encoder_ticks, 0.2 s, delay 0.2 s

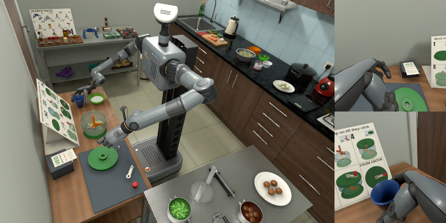R joints -8 56 -18 96 -150 15 -93, 539 -292 846, 47 60 -65, 79 -61 0, 86, tips 17 -5 124, 28 98 125, 6 98 125, -13 40 66. L joints 99 106 -123 116 -109 18 -106, 516 302 1026, 18 -45 -88, -93 -36 0, 21, tips 17 -20 107, 26 -72 109, 6 -44 75, -13 -40 66. Torso joints 733. Base. Camera 697 1022 1892, -45 -60 -66, -86 50 12
1962,2684,1846,3143,339,2214,990,86,17,-5,124,28,98,125,6,98,125,-13,40,66,3177,3257,647,3369,804,2247,844,21,17,-20,107,26,-72,109,6,-44,75,-13,-40,66,733,0,0,2048

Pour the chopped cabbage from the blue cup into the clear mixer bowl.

1933,2705,1879,3175,383,2224,960,68,17,6,124,27,86,125,6,87,125,-13,40,66,3178,3260,647,3371,808,2249,838,21,17,-21,108,26,-72,108,6,-44,75,-13,-41,66,732,0,0,2048
